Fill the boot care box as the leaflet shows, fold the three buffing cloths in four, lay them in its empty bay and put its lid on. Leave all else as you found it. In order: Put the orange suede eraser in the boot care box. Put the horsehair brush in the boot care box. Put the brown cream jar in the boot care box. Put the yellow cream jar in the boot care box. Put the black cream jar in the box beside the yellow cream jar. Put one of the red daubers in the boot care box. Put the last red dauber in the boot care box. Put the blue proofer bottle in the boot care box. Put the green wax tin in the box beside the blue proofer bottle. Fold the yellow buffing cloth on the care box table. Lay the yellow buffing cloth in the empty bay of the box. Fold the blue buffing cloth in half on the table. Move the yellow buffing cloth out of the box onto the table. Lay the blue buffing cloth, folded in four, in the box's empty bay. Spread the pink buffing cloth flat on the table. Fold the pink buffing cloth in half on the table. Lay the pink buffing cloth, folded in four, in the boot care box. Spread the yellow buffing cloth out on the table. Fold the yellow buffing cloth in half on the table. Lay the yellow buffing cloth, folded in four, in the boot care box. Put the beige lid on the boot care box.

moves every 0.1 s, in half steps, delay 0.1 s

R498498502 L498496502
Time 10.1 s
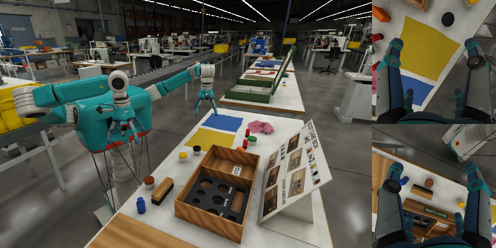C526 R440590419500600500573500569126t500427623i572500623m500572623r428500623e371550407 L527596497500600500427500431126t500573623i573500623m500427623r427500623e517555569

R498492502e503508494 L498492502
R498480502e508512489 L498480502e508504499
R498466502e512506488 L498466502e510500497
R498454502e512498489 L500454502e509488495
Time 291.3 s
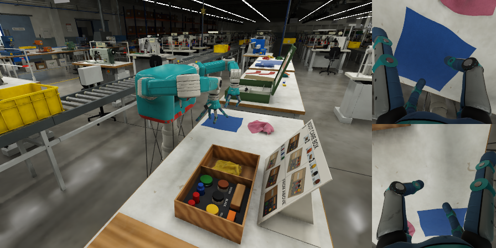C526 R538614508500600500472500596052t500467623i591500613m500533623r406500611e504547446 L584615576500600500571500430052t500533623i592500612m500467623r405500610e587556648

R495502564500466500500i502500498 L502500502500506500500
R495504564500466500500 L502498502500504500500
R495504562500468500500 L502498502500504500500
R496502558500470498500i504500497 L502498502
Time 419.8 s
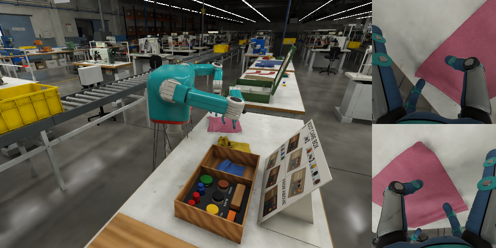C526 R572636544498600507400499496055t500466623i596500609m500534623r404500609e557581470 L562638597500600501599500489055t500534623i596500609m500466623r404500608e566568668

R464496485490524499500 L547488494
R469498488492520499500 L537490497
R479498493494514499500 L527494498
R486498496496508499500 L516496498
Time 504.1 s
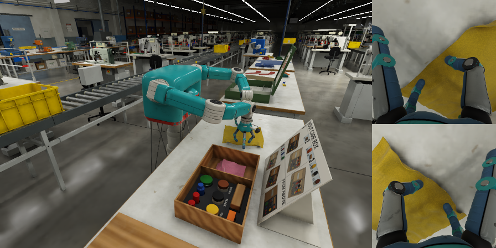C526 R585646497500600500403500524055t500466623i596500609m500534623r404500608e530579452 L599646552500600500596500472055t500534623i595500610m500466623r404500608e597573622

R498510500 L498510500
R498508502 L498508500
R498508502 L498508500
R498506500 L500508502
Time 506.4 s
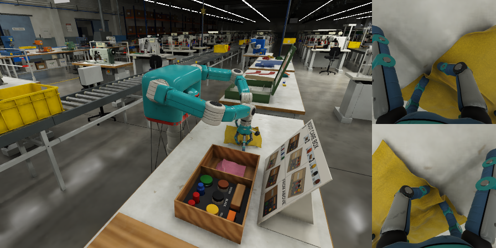C526 R585649497500600500403500524025t500482623i596500609m500521623r404500608e530580453 L599649552500600500596500472023t500515623i595500610m500479623r404500608e597575622

Rt500505500m500495500 Lt500496500m500504500
Rt500505500m500495500 Lt500496500m500504500
Rt500505500m500495500 Lt500496500m500504500
Rt500505500m500496500 Lt500496500m500504500
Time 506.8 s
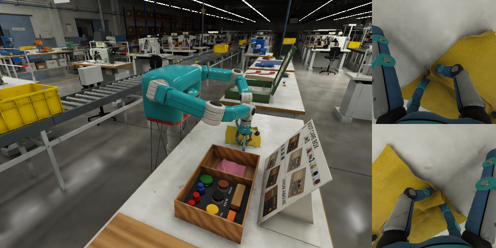C526 R585649497500600500403500524015t500488623i596500609m500516623r404500608e530580453 L599649552500600500596500472015t500511623i595500610m500482623r404500608e597575622

Rt500505500m500496500 Lt500496500m500504500
Rt500505500m500496500 Lt500496500
Rt500504500m500496500 Lt500496501m500504501
Rt500504500m500496500 Lt500496501m500504501
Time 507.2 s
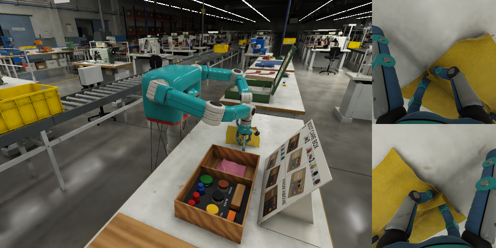C526 R585649497500600500403500524003t500495623i596500609m500511623r404500608e530580453 L599649552500600500596500472005t500505623i595500610m500487623r404500608e597575622

Rt500504500m500496500 Lt500496500m500504500
Rt500505500m500495500 L498502502t500494500m500506500
Rt500502500 Lt500495499m500507499
Rt500504498m500495498 Lt500496498i501500499m500505498
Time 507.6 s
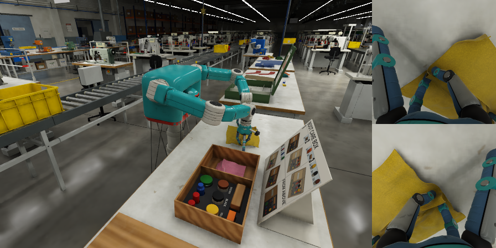C526 R585649497500600500403500524001t500496625i596500609m500510624r404500608e530580453 L599648552501600500596499472001t500503625i595500610m500488625r404500608e597575622

Rt500510494i497500502m500488493r501500501 Lt500490494i499500500m500514493r503500502
Rt500514491i495500504m500482489r503500503 Lt500485491i497500503m500520489r505500504
Rt500515491i495500504m500480488r505500504 Lt500484491i495500504m500521488r505500504
Ri495500504r505500504 Li495500504r505500504
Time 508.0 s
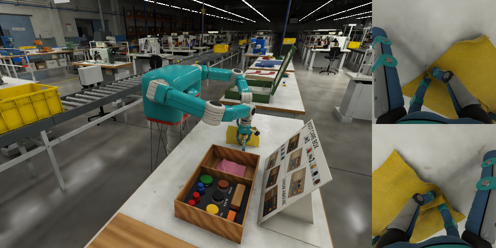C526 R585649497500600500403500524000t500496624i592500612m500510624r406500610e530580453 L599648552500600500596500472000t500502624i591500613m500488624r408500611e597575622

Ri495500504r505500504 Li495500504r505500504
Ri495500504r505500504 Li495500503r506500504
Ri494500504r506500504 Lr506500504
Ri494500504r506500504 Li498500501r506500504
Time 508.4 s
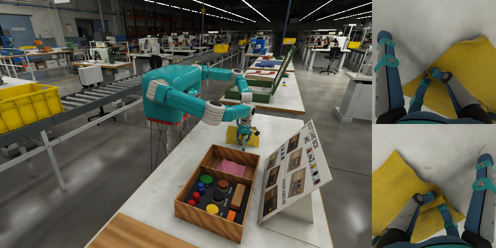C526 R585649497500600500403500524000t500496624i588500615m500510624r411500614e530580453 L599648552500600500596500472000t500501625i586500617m500488624r413500615e597575622

Ri494500504r506500504 Li495500503r506500503
Ri494500503r506500503 Li494500503r506500503
Rr506500503 Lr506500503
Rr506500503 Li496500502
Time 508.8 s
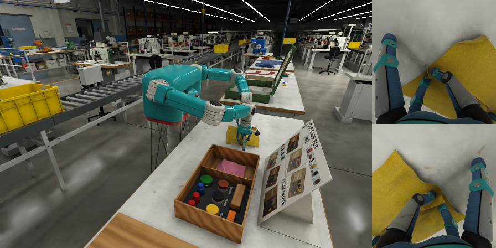C526 R585649497500600500403500524000t500496624i580500620m500510624r419500619e530580453 L599648552500600500596500472000t500501625i580500620m500488624r420500619e597575622

R498498502i497500502 L500500502i496500502r503500502
R498490502i496500502r504500502 L500492502r503500502
R498480500 L498482502500498500500
R498468500i499500500 L498470502
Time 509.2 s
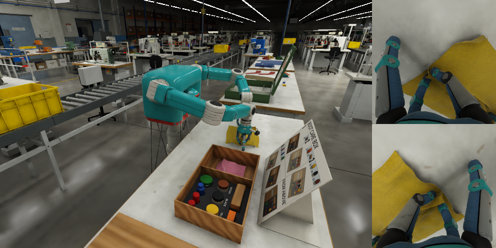C526 R585648497500600500403500524000t500496624i576500622m500510624r424500621e530579453 L599647552500600500596500472000t500501625i576500622m500488625r424500622e597574622

R498460500500502500500i499500500 L500462500500498500500
R498456500 L500456500500498500500
R500454500 L500454500500498500500
R502450498 L502452500500498500500
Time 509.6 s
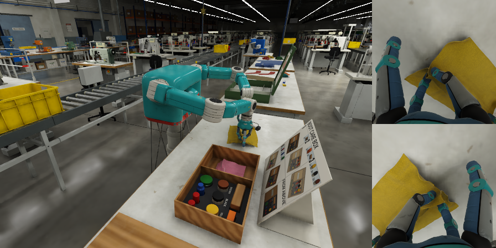C526 R585640497500600500403500525000t500496624i575500622m500510624r424500622e530576452 L599640552500600500596500474000t500501625i576500622m500488625r424500622e598571623

R504446499 L506446499
R508442499 L508442499
R508440499 L508440497
R508438497e502486502 L508440499e498464498
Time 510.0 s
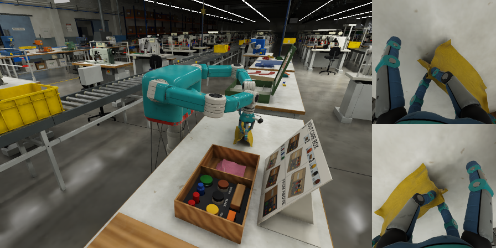C526 R587627497500600500403500525000t500496624i575500622m500510624r424500622e531569451 L601627552500600500597500474000t500501625i576500622m500488625r425500622e598564624

R508442497e502466502 L510444497
R510452497e507460509 L512452498
R519464497 L517466496
R521480495 L521480495
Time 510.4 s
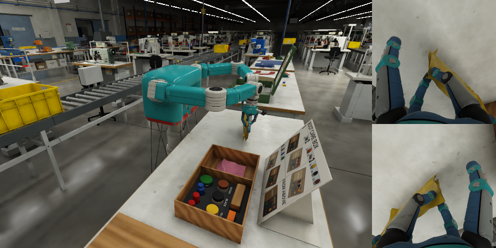C526 R590617496500600500403500525000t500496624i575500622m500510624r424500622e532563453 L604617551500600500597500474000t500501625i576500622m500488625r425500622e597558623

R519490495 L517492494
R514492498 L513494496
R506496499 L506496499
R500498500 L502496500
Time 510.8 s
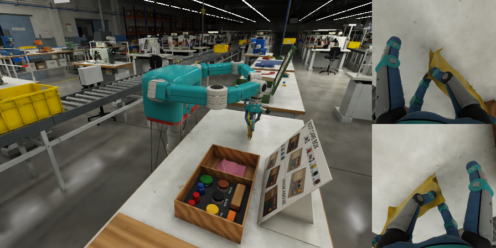C526 R593616495499600500403500525000t500496624i575500622m500510624r424500622e533562455 L607616550500600500597500474000t500501625i576500622m500488625r425500622e598558622

hold
hold
hold
hold
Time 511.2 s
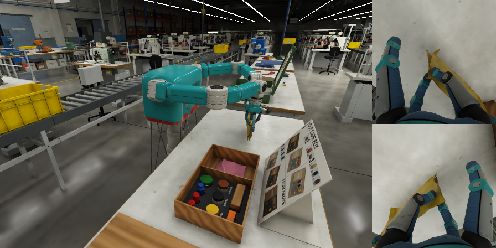C526 R593616495500600500403500525000t500496624i575500622m500510624r424500622e533562455 L608616550500600500597500474000t500501625i576500622m500488625r425500622e598558622

hold
hold
hold
hold
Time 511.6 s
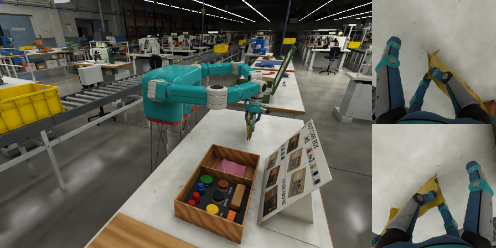C526 R593616495500600500403500525000t500496624i575500622m500510624r424500622e533563455 L608616550500600500597500474000t500501625i576500622m500488625r425500622e598558622

hold
hold
hold
hold
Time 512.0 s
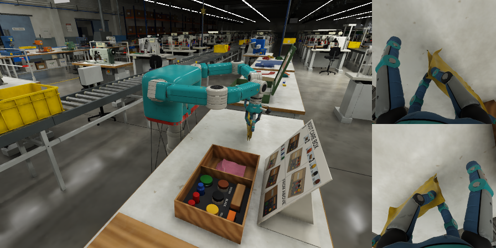C526 R593616495500600500403500525000t500496624i575500622m500510624r424500622e533563455 L608616550500600500597500474000t500501625i576500622m500488625r425500622e598558622

hold
hold
hold
hold
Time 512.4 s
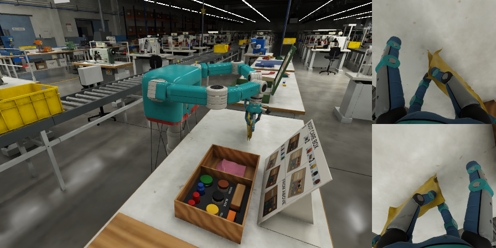C526 R593616495500600500403500525000t500496624i575500622m500510624r424500622e533563455 L608616550500600500597500474000t500501625i576500622m500488625r425500622e598558622

hold
hold
hold
R498502502501500496500 L496502501500500498500
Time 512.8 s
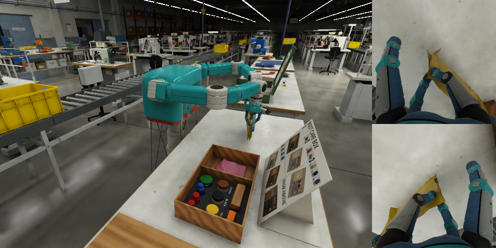C526 R593616495500600500403500525000t500496624i575500622m500510624r424500622e533562455 L608616550500600500597500474000t500501625i576500622m500488625r425500622e598558622

R496508501499500494500 L494510501499500496500
R492516501497500492500 L492518503497498492500
R490522503496500487500 L489522505497498490500
R481524505496500485500 L479522507496500487500
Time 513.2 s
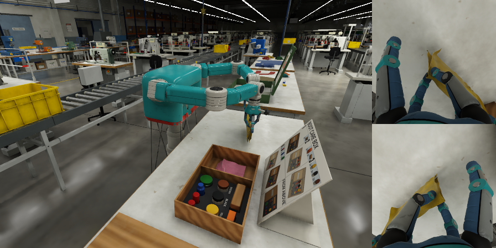C526 R592619495505600499403505525000t500496624i575500622m500510624r424500622e532564453 L607619550504600499597496475000t500501625i576500622m500488625r425500622e598558623

R471522508498500486500 L469522508496500485500
R462518511498500486500 L462520509496500485500
R458518510498500488500 L458516510496500487500
R460518511497500490500 L458516510497500490500
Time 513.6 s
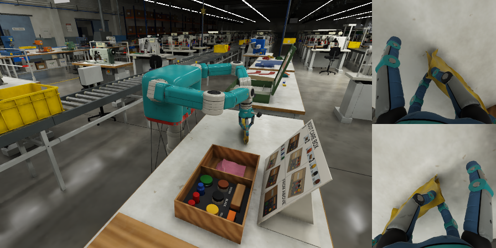C526 R586624497515599497404516525000t500496624i575500622m500510624r424500622e529566448 L600625552515599496596485475000t500501625i576500622m500488625r425500622e597560625

R462516511497502490500 L460518511497500490500
R462520511497500490500e488504484 L462520509497500490500
R462522509497500492500 L462520509499500492500
R462522509497500492500 L462522509499500494500
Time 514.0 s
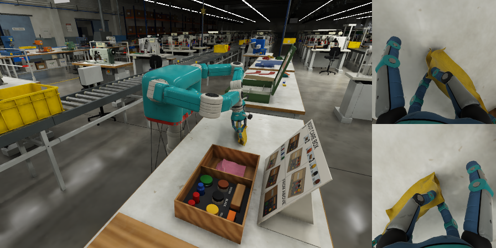C526 R577630499523597494406524524000t500496624i575500622m500509624r424500622e525568443 L591630554523597494594476476000t500501625i576500622m500488625r425500622e598563626

R464522509497500492500 L464524509499500492500
R466522509499500494500 L464524509497500492500
R467522508499500494500 L467522508497500494500e500514488
R471520506499500494500 L471520508499500496500
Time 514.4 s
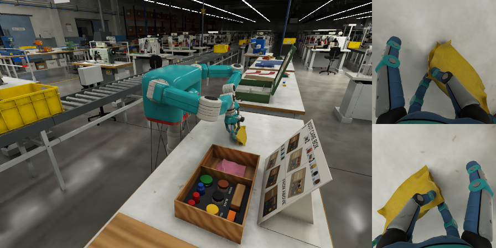C526 R571635501528596493407529524000t500496624i575500622m500509624r424500622e524571441 L585635556528596493593471476000t500501625i576500622m500488625r425500622e598566625

R477520507499500496500 L475516507499500496500
R479518507498500498500 L479516505
R481516505498500498500 L481516505501500496500
R481516503 L481518505
